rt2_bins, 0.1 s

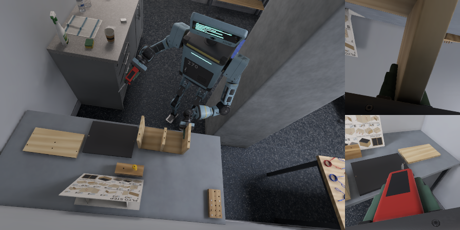R 504 -341 1128, 88 -7 -46, 10 -93 35, 42. L 549 218 882, 88 46 -13, -46 89 1, 18. Base. Camera 1090 230 2058, -48 -15 -87, -54 83 15

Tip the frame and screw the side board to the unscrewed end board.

0 126 117 134 146 135 121 181 126 127 124 131 122 126 255 128 128 128
